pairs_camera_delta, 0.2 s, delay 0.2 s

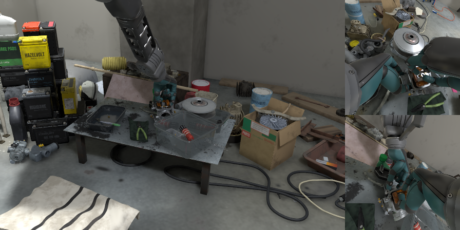R -35 -52 1276, -2 89 46, 56 -37 74, 4, tips 18 34 106, 18 61 107, 7 44 70, -10 40 63. L -41 -37 1324, -26 91 -32, -87 -37 -32, 17, tips 15 -24 124, 15 -67 125, 7 -45 63, -10 -43 56. Base. Camera 639, 2 -89 -46

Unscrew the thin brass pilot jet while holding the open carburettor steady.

R: position x=-3 y=+0 z=+1 rotation rx=-0.9 ry=+36.8 rz=+19.1 grip=+1 thumb thumb_x=+0 thumb_y=+0 thumb_z=+0 index index_x=+0 index_y=+0 index_z=+0 middle middle_x=+0 middle_y=+0 middle_z=+4 ring ring_x=+0 ring_y=+0 ring_z=+3 | L: position x=+0 y=+0 z=+1 grip=-15 thumb thumb_x=+1 thumb_y=-9 thumb_z=-2 index index_x=+1 index_y=+7 index_z=-2 middle middle_x=+0 middle_y=+0 middle_z=+0 ring ring_x=+0 ring_y=+0 ring_z=+0
